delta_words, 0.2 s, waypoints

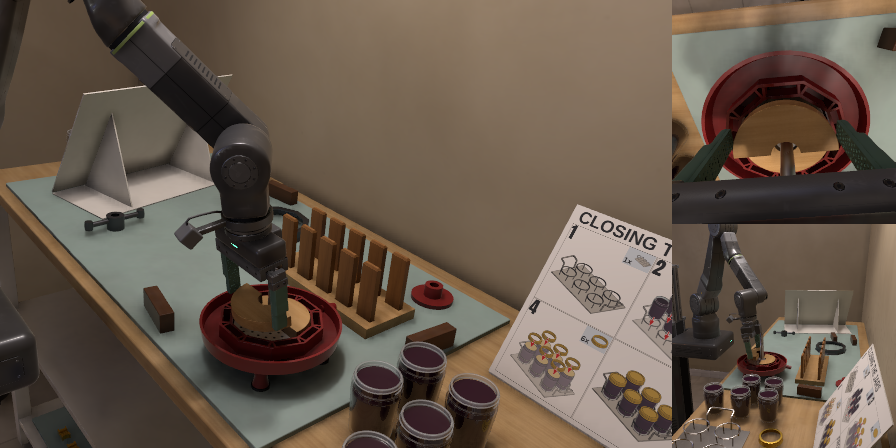R -69 485 790, 11 99 10, -66 0 75, 107. Base. Camera 600, 4 40 91, 99 -10 0

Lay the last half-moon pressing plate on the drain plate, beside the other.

R right 4 down 6 away 4 tipaway 0 close 9 B500500500
